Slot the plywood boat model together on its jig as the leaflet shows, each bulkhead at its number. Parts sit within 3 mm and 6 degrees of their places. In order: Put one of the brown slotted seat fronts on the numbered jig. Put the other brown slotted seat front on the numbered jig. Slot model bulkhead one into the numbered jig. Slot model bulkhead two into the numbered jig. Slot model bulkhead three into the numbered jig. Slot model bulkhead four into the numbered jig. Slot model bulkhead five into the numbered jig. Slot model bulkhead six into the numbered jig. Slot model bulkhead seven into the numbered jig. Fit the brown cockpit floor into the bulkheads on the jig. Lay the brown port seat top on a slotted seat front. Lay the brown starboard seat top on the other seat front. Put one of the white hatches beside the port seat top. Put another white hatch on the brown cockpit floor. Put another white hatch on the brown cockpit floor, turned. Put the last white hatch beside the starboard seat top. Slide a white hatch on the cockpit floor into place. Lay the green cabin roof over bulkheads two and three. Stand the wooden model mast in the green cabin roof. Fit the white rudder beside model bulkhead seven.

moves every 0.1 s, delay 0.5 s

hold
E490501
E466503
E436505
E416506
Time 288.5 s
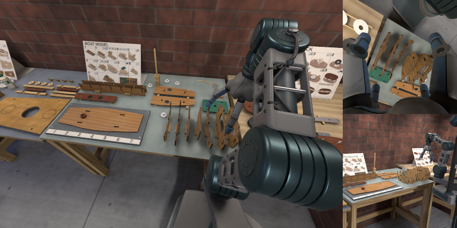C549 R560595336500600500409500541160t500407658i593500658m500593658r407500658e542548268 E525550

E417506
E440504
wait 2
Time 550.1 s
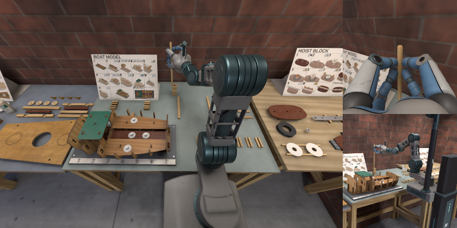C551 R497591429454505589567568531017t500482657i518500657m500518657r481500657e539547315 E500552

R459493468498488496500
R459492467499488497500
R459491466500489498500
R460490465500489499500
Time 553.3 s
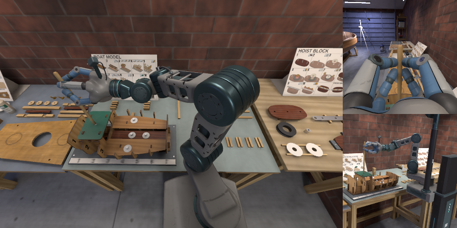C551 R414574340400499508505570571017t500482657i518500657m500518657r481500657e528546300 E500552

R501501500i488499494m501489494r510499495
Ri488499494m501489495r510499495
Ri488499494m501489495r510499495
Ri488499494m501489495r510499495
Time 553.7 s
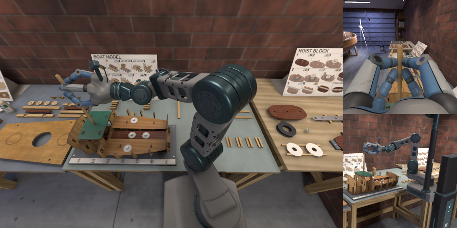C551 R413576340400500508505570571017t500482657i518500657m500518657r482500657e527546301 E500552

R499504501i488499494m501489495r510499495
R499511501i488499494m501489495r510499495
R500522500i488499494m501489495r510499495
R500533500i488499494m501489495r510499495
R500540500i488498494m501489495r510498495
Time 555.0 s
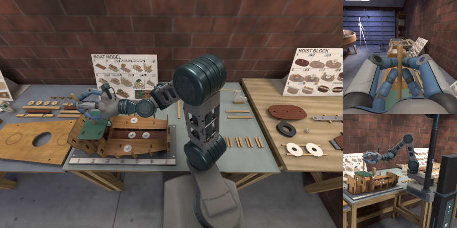C551 R413600340400500508505570571017t500482657i518500657m500518657r482500657e514552321 E500552

R501504500i488498494m501489495r510498495
R500504499i487498494m501489495r510498495
Ri487498493m501489494r510498495
Ri487498493m501489494r510498495
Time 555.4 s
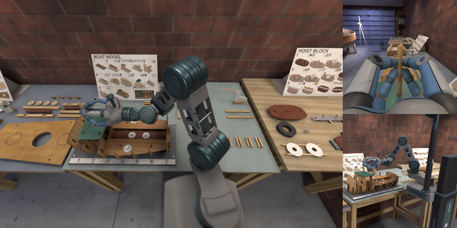C551 R413609340400500508505570571017t500482657i518500657m500518657r482500657e511556327 E500552

Ri488498494m501489495r510498495
Ri488498494m501490495r510498495
R500500500i488498494m501490495r510498495
R501502500i488498494m501490495r510498495
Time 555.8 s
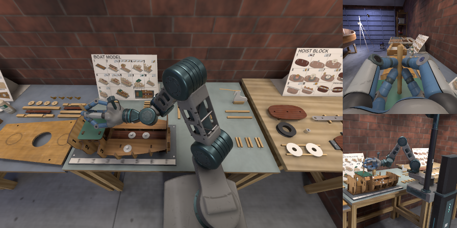C551 R413611340400500508505570571017t500482657i518500657m500518657r482500657e511558328 E500552

R501504500i488498494m501490495r510498495
R500504500i488498494m501490495r510498495
R500504500i488498494m501490495r510498495
Ri488498494m501490495r510498495
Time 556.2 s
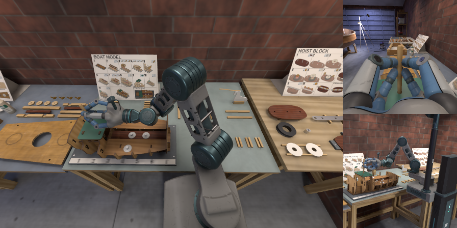C551 R413611340400500508505570571017t500482657i518500657m500518657r482500657e511558328 E500552

Ri488498494m501490495r510498495
Ri488498494m501490495r510498495
Ri488498494m501490495r510498495
Ri488498494m501490495r510498495
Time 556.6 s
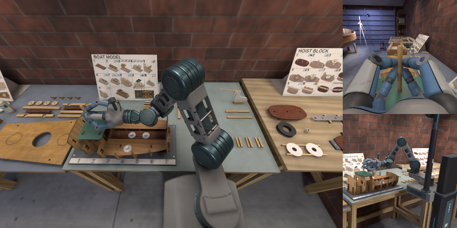C551 R413612340400500508505570571017t500482657i518500657m500518657r482500657e510559330 E500552

Rt500503499i494499497m501495498r505499498
Rt500499500i499500500m500501500r499500500
Rt500498500i502500500m500502500r498500500
Rt500496500i504500500m500504500r496500500
Rt500493500i508500500m500508500r492500500
Rt500492500i509500499m500509500r491500500
Rt500495500i506500500m500506500r495500500
Ri502500500
R505500500
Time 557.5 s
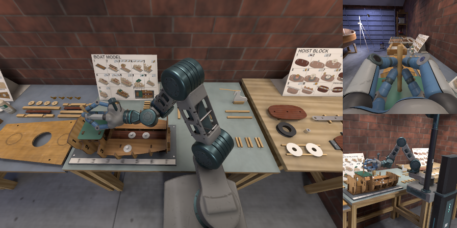C551 R413613340400500508505570571022t500479657i521500658m500520657r479500657e510559330 E500552

R514500499
R521500499e520500500
R523499498e524500498
R518499498e518500499
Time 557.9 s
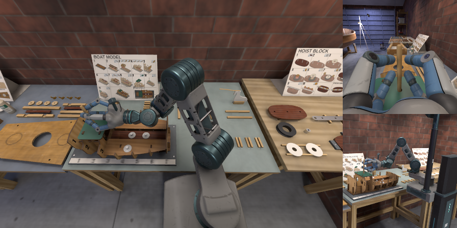C551 R414613340400500508505570571036t500472657i528500657m500528657r472500657e510559330 E500552

R508500499e509501500
hold
hold
hold
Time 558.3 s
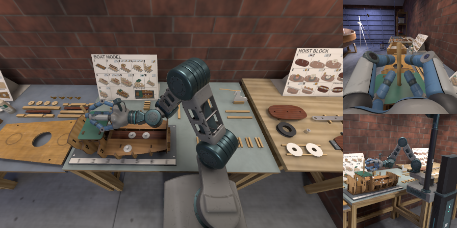C551 R421613340400500508505570571037t500472657i528500657m500528657r472500657e516559330 E500552

R510504500505502495500t500505500i495500500m500496500r504500500
R521508500511503489500e525480479
R527509502514503487500e533477473
R527510506513503486500i498500499e534482474
R526511510513503486500t500504498i493500497m500494498r506500498e533485475
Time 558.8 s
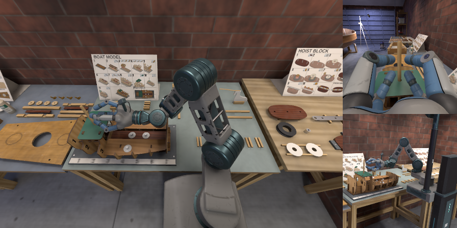C551 R423613339400500508505570571037t500472657i528500657m500528657r472500657e519559330 E500552

R527511512513502486500t500501500i498500500m500499500r501500500e533489477
R529511514513501485500t500504499i494500498m500495498r505500498e533493480
R530511517512500485500t500505498i492500497m500492497r508500497e532495483
R531509518512499485500t500498501i503500501m500501501r499500501e531496485
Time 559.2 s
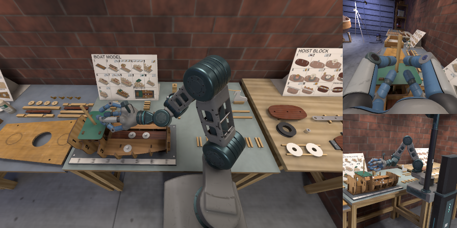C551 R431616340401512512517557580028t500477657i523500657m500524657r476500657e530552321 E500552

R533509519512499484500e529498486
R535509520511498484500e527498488
R537508520511498484500
R539507520510497484500
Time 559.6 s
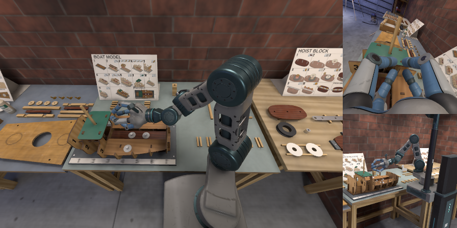C551 R443621346406528518528536589022t500480657i519500656m500521656r479500656e543548313 E500552

R541506520510497484500
R544506520509496483500
R547505519509495483500
R548504518508495483500
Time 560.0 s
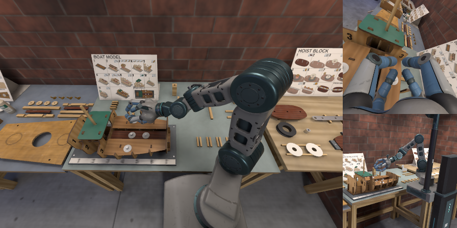C551 R457626354414545523532514594025t500478658i522500657m500522657r478500657e555548308 E500552

R550504518507495483500
R551505519506494483500
R552507519505493484500
R552508518504493484500
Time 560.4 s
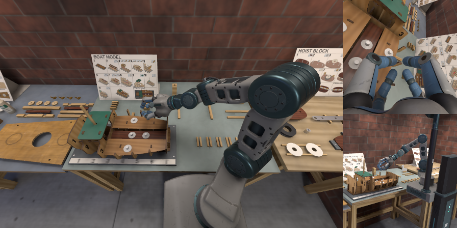C551 R475629363425560526528493596026t500477658i522500657m500522657r478500657e563547303 E500552

R552508518503492484500
R552509518502492484500
R552510519501492485500
R552510519500492485500
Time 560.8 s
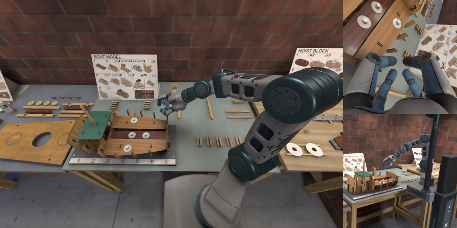C551 R497631370438574528516477596026t500477658i522500657m500522657r478500657e568547300 E500552

R551509519500491486500
R551509518499491486500
R553508518499492486500
R553506518499491486500
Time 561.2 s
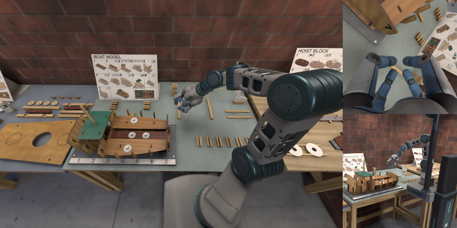C551 R519635378453585525499472596026t500477658i522500657m500522657r478500657e571547303 E500552

R552504518498491487500
R552503517498491487500
R553503517498491487500
R553501516497492488500
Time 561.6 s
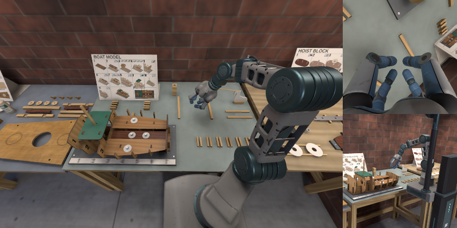C551 R542639385468593519481474595026t500477658i522500657m500522657r478500657e573549310 E500552

R553500516497492489500
R553499515497492489500
R554498514497491490500
R554497513496491491500
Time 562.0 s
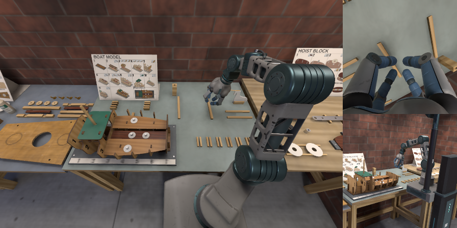C551 R565641392484598513464482592026t500477658i522500657m500522657r478500657e576552317 E500552

R555498513496492491500
R555500514496491491500
R552503516496490492500
R544511523497489492500
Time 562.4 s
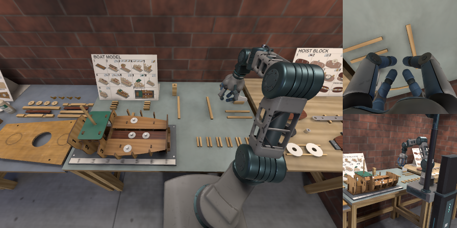C551 R588640398497600507451492587026t500477658i522500657m500522657r478500657e580557325 E500552

R534518529498489493500
R518516522499492494500
R505509511
hold
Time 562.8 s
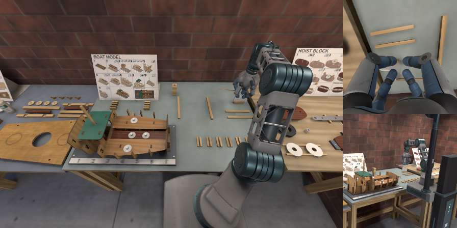C551 R611639403507600501440503580026t500477658i522500657m500522657r478500657e585566336 E500552

hold
R500501502
hold
R500500500
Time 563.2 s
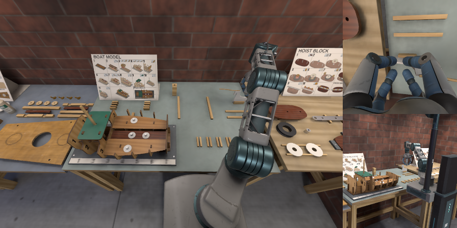C551 R623645411513599500430510571026t500477658i522500657m500522657r478500657e584577348 E500552

R501507503
R504518508
R506527510
R505529509
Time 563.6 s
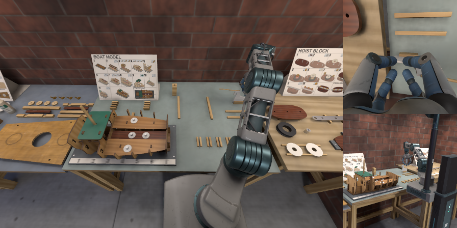C551 R623645412515599500431510571026t500477658i522500657m500522657r478500657e583577349 E500552

R504526505
R502524503
R500519501e507507498
R500511500
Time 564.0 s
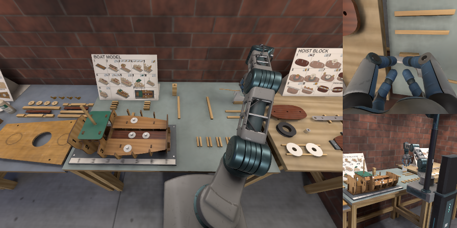C551 R624650414515599500431511571026t500477658i522500657m500522657r478500657e584581351 E500552

R501504500
hold
hold
hold
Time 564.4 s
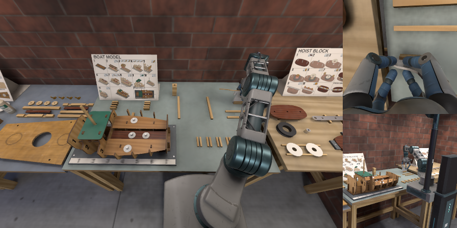C551 R625661416515599500431511571026t500477658i522500657m500522657r478500657e587586352 E500552

hold
hold
Rt500505499i496500500m500496500r504500500
Rt500505499
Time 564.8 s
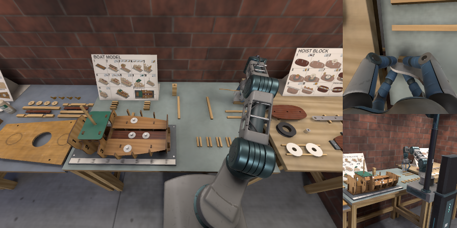C551 R626663416515599500431511571026t500477658i522500657m500522657r478500657e587586352 E500552

Rt500505500i496500500m500496500r504500500
Rt500504500i496500500m500496500r504500500
Rt500504500i496500500m500496500r504500500
Rt500505500i496500500m500496500r504500500
Rt500499500i495500500m500495500r499500500
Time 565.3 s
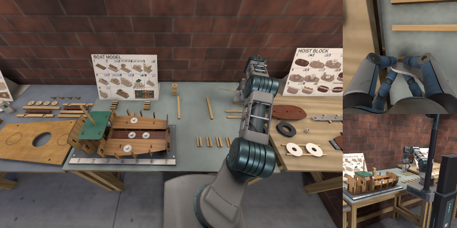C551 R626663416515599500431511571020t500481657i520500657m500520657r480500657e587586352 E500552

Rt500502499i496500498m500496498r504500498
Rt500507496i489500494m500488494r512500494
Rt500513493i482500489m500482489r520500489
R500496500t500513493i481500488m500480488r520500489
R500489500
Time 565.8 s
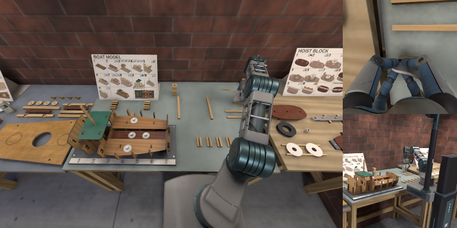C551 R626663416515599500431511571012t500485658i516500658m500516658r483500658e587586352 E500552

R500483500m500482489r518500490
R499482500
R497483494498499500500
R494483484496498499500
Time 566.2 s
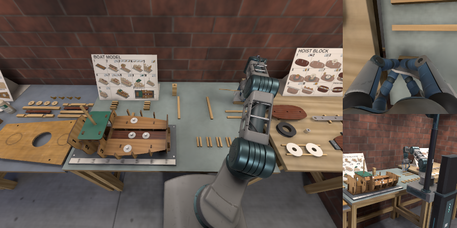C551 R626663416515599500431511571008t500487656i514500656m500514657r486500656e587586352 E500552

R488482473495497499500
R482482466495496499500
R475483463495497500500
R466483464496498501500
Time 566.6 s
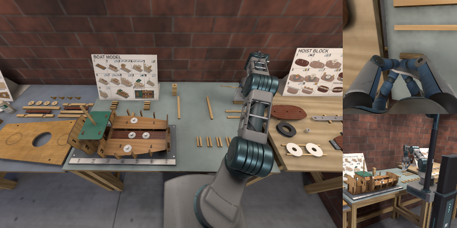C551 R625656415515599499430511571008t500487656i513500656m500514656r486500656e586584352 E500552

R459483466
R456483468499501502500
R454485470e487477465
R452487473500501502500
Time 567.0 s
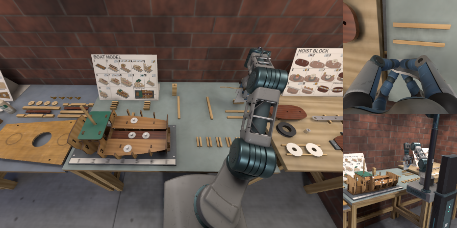C551 R618648402517598494427516567008t500487656i513500656m500514656r486500656e582570342 E500552

R452488473501502502500
R452490473
R451492472500502501500
R450493473500502501500
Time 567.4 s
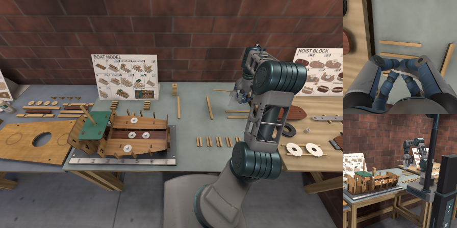C551 R601641389515599493427516567008t500487656i513500656m500514656r486500656e576557327 E500552

R450494473500502501500
R450496473
R450498473500501501500
R450500473500501501500
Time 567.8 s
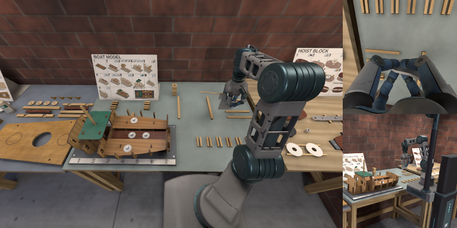C551 R581637378515599495429514569008t500487656i513500656m500514656r486500656e570550313 E500552

R450501472500501500500
R450501472500501500500
R451502471
R453502469501500501500
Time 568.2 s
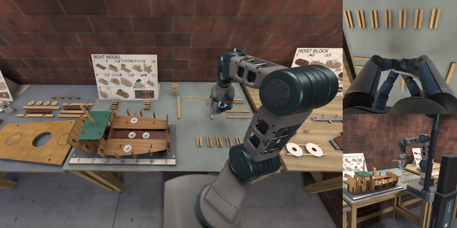C551 R561635366514599496430513570008t500487656i513500656m500514656r486500656e566547303 E500552

R454503469501500500500
R456504470502500500500
R460508475i483499490r518499490
R465513482
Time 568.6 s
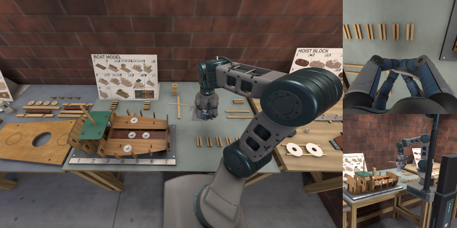C551 R541636354515599497431513571008t500487656i513500656m500514656r486500656e564546298 E500552

R474514490500500500500
R486509496
R495503499
hold
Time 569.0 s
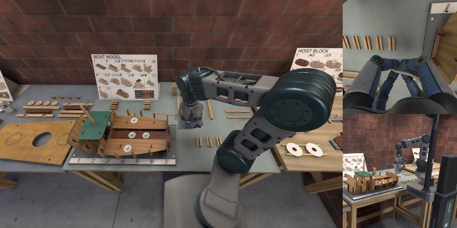C551 R523638342515599500431511571008t500487656i513500656m500514656r486500656e562546297 E500552

hold
R500500500
R500500500500500501500
R498504499i483499490r517499490
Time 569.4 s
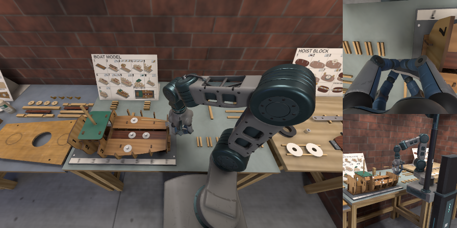C551 R516642340516599500431511571008t500487656i513500656m500514656r486500656e557546300 E500552

R496508499i483499490r517499490
R496510499i483499490r517499490
R497509500i483499490m500481489r517499490
R499509500i483499490r517499490
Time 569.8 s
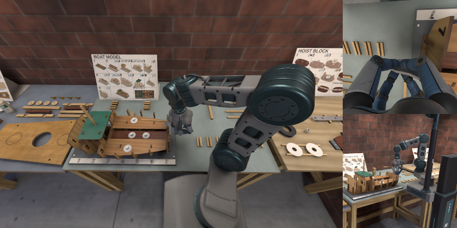C551 R516642340515599500431511571008t500487656i513500656m500514656r486500656e557546300 E500552

R499509500i483499490r517499490
R499509500i483499490r517499490
R499509500i483499490r517499490
R500510500i483499490r517499490
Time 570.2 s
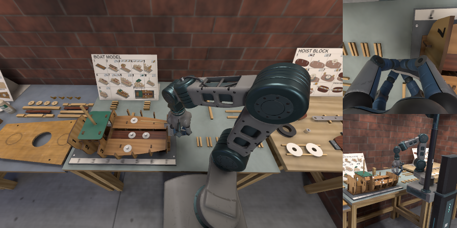C551 R514646339515599500431511571008t500487656i513500656m500514656r486500656e555546302 E500552

R500510500i483498490r517498490
R500510500i483498490r517498490
R500510500i483498490r517498490
R500510500i483498490r517498490
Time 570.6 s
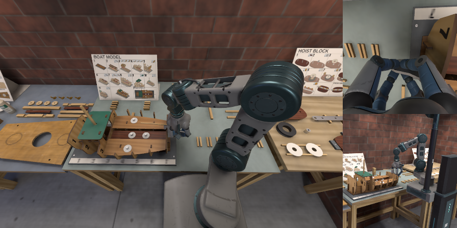C551 R514650339515599500431511571008t500487656i513500656m500514656r486500656e552546303 E500552

R499509500i483498490r517498490
R500506500i483498490r517498490
R500502500i483498490r517498490
Ri483498490r517498490
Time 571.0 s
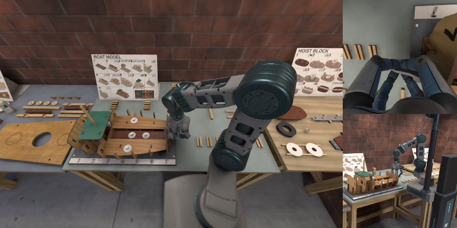C551 R514654339515599500431511571008t500487656i513500656m500514656r486500656e550546305 E500552

Ri483498490r517498490
Ri483498490r517498490
Rt500506497i491499496m500490495r509499496
Rt500501500i501500500m500500501r501500500
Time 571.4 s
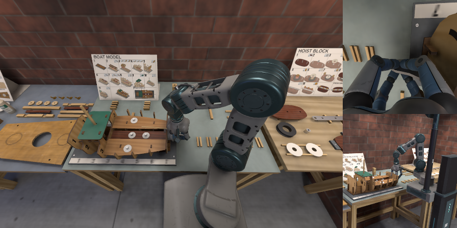C551 R514657339515599500431510571008t500487656i513500656m500514656r486500656e548546306 E500552

Rt500498500i502500500m500502500r498500500
Rt500496500i504500500m500504500r496500500
Rt500496499i504500499m500504499r496500499
hold
Rt500498500i502500500m500503500
Rt500498501i502500501r498500501
R502494500t500497501i502500501m500502501r498500501
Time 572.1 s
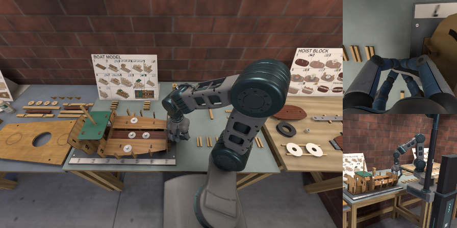C551 R514657339515599500431510571013t500484657i516500657m500516657r484500657e548546306 E500552

R506483500i502500501m500502500r498500501
R512473502r498500501
R519467504m500501500
R524465507i501500500
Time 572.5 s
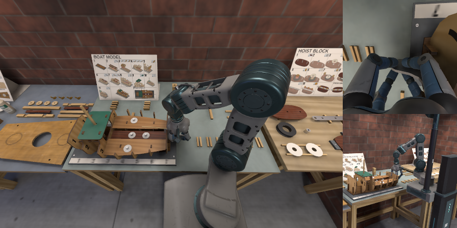C551 R514657339515599500431510571020t500481656i519500656m500520657r481500656e548546306 E500552

R526464508
R527464508
R528464508
R522472506
